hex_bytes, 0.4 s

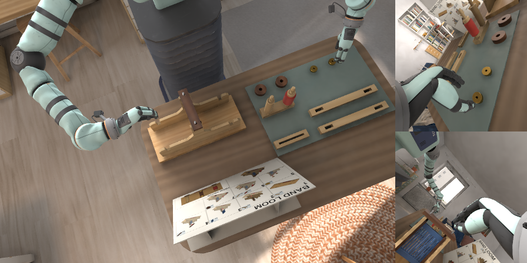R -223 836 325, 66 71 26, 66 -71 25, 0, tips 12 36 103, 19 42 105, 4 41 105. L 426 1038 627, -1 100 0, 16 0 99, 42, tips 13 -12 104, 18 -66 105, 4 -67 105. Base. Camera 1117, -10 95 30, 99 10 0

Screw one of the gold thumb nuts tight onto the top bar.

800800800800800800FFF7F98118078008008008008008007F98048458067E780179E800800800800800800800800800800800800
